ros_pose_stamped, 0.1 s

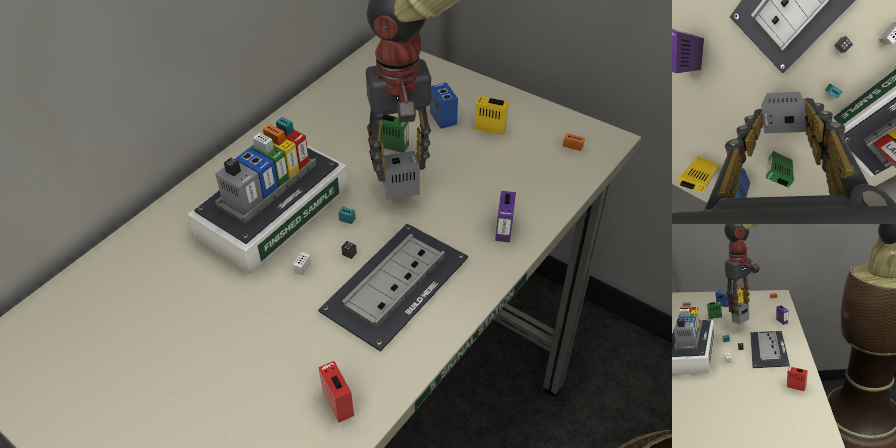R 699 48 987, 1 -1 -100, 79 62 0, 55. Camera 245 895 1842, 40 -57 -72, -86 -50 -8
pose: {position: {x: 0.6989, y: 0.0483, z: 0.9869}, orientation: {x: 0.436, y: 0.900, z: -0.002, w: 0.006}}
gripper: {position: 0.0550}

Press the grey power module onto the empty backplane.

pose: {position: {x: 0.6809, y: 0.1145, z: 0.9921}, orientation: {x: 0.560, y: 0.829, z: 0.001, w: 0.002}}
gripper: {position: 0.0454}
